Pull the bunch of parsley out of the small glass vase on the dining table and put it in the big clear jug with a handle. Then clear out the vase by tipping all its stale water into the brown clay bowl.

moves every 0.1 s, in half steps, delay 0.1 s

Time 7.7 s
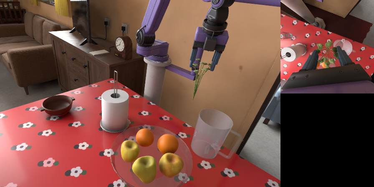C530 R563555397506597522597500474062e528486443

R575498439504500500500
R566508446
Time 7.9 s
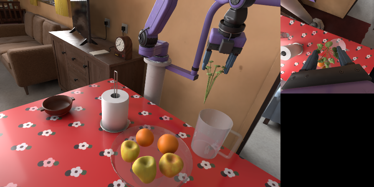C530 R571554390506597524597500474062e535490435

R541518466502500498500
R519524486
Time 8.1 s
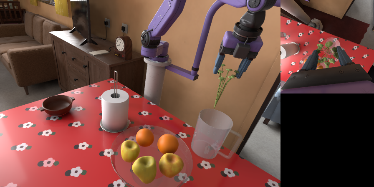C530 R579554384506597525597501474062e541495428

R506516495
hold
